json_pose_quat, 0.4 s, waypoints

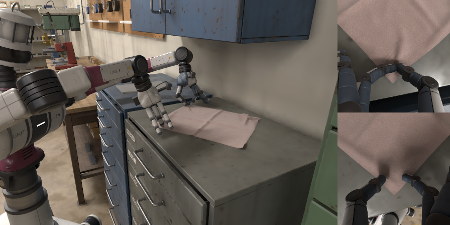R 571 210 1118, 31 22 -93, 53 -85 -2, 32, tips 0 -25 145, 23 102 129, 0 24 146, -23 102 129. L 626 451 1115, 21 -39 -90, -85 -52 2, 0, tips 0 13 140, 23 -93 137, 0 -2 137, -23 -98 134. Camera 875 -611 1489, -29 89 -36, 95 31 0
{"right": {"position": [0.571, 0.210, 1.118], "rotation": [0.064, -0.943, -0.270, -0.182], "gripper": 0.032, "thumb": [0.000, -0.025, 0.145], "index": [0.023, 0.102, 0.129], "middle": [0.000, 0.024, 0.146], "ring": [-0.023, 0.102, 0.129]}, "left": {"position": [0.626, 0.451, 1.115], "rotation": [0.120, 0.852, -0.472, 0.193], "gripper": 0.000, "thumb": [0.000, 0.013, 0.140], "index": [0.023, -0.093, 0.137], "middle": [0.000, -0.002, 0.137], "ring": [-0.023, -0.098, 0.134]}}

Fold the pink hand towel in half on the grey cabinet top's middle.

{"right": {"position": [0.572, 0.217, 1.114], "rotation": [0.066, -0.944, -0.271, -0.180], "gripper": 0.020, "thumb": [0.000, -0.018, 0.145], "index": [0.023, 0.103, 0.129], "middle": [0.000, 0.020, 0.146], "ring": [-0.023, 0.103, 0.129]}, "left": {"position": [0.625, 0.445, 1.114], "thumb": [0.000, -0.011, 0.129], "index": [0.023, -0.091, 0.139], "middle": [0.000, 0.023, 0.122], "ring": [-0.023, -0.090, 0.139]}}
